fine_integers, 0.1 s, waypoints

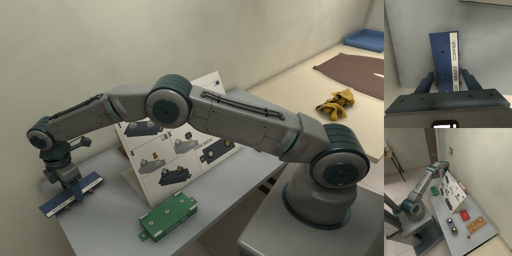R 669 343 28, 0 0 -100, -100 3 0, 72. Base. Camera 38 530 647, 51 -63 -59, -79 -61 -2
66946,34254,2794,-21895,22508,13,7159,0,0,0

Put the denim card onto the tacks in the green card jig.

66979,34298,2856,-21735,22671,107,4908,8,2,5
